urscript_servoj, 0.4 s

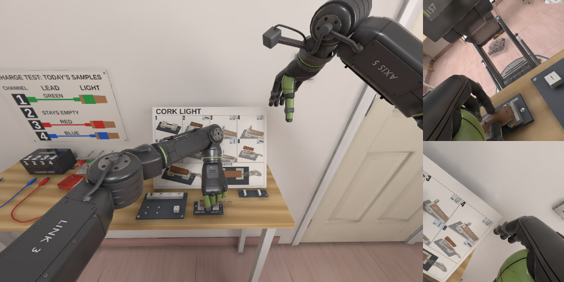R joints 111 38 -70 83 -104 98 -138, 550 -204 1109, 0 0 -100, 100 0 0, 96, tips 15 -12 123, 21 106 124, 4 106 125, -13 107 122, -28 104 102. L joints 90 -3 -99 41 127 -111 -129, 465 -1 821, -5 -1 -100, 100 4 -6, 6, tips 17 -32 107, 18 -60 108, 7 -45 63, -10 -43 56, -22 -42 51. Torso joints 280. Base. Camera 113 -3 1272, 85 -2 -52, -2 -100 0
servoj([1.9362, 0.6585, -1.2192, 1.4508, -1.8135, 1.7160, -2.4062]) # right
rq_move(0) # right
set_thumb([0.015, -0.012, 0.123]) # right
set_index([0.021, 0.106, 0.124]) # right
set_middle([0.004, 0.106, 0.125]) # right
set_ring([-0.013, 0.107, 0.122]) # right
set_little([-0.028, 0.104, 0.102]) # right
servoj([1.5785, -0.0600, -1.7276, 0.7195, 2.2232, -1.9410, -2.2581]) # left
rq_move(240) # left
set_thumb([0.017, -0.032, 0.107]) # left
set_index([0.018, -0.060, 0.108]) # left
set_middle([0.007, -0.045, 0.063]) # left
set_ring([-0.010, -0.043, 0.056]) # left
set_little([-0.022, -0.042, 0.051]) # left
set_torso([0.280])
set_base([0.000, 0.000, 0.0000])

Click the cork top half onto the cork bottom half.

servoj([1.5821, -0.0609, -1.7241, 0.7171, 2.2247, -1.9462, -2.2557]) # left
rq_move(255) # left
set_thumb([0.018, -0.043, 0.101]) # left
set_index([0.020, -0.049, 0.103]) # left
set_little([-0.021, -0.042, 0.052]) # left
set_base([0.000, 0.000, 0.0002])
